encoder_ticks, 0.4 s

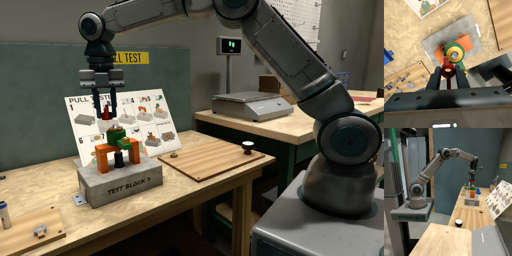R joints -19 35 12 68 -7 77 -116, 600 256 231, 1 0 -100, -57 -82 -1, 29. Torso joints 462. Base. Camera -7 603 355, 62 -74 -25, -77 -64 -2
1836,2442,2180,2824,1968,2926,732,29,462,0,0,2048

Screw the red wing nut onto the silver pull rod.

1867,2437,2178,2863,1969,2891,705,0,462,0,0,2048
